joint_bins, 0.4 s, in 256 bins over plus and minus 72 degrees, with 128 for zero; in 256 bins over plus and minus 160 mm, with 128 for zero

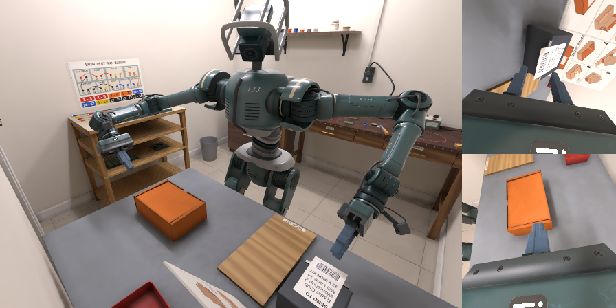R joints 69 49 -67 79 -58 74 -72, 524 -172 158, -4 77 -64, 100 5 0, 0. L joints 81 121 -111 120 -70 12 -120, 334 495 100, 78 -12 -61, 61 0 79, 44. Torso joints 427. Base. Camera 788 576 551, -65 -62 -44, -69 73 0

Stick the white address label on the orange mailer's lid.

128 128 128 128 128 128 128 0 120 117 132 123 123 122 137 102 128 128 128 128
